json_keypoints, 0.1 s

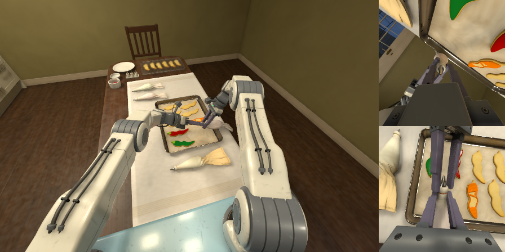R 823 -274 84, -1 50 -87, 100 3 0, 22. L 823 -250 95, 3 -88 -48, 75 34 -57, 31. Camera 237 -22 731, 67 -19 -72, -28 -96 0
{"right": {"points": [824.2, -333.9, 187.5, 801.6, -274.6, 83.5, 843.5, -273.2, 83.6]}, "left": {"points": [819.5, -144.6, 152.4, 842.3, -241.0, 80.1, 804.0, -258.4, 109.4]}}

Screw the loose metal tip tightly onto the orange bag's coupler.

{"right": {"points": [824.2, -334.0, 187.7, 804.5, -274.6, 83.7, 840.5, -273.4, 83.9]}, "left": {"points": [819.4, -144.6, 152.5, 841.1, -241.6, 81.0, 804.9, -258.0, 108.6]}}
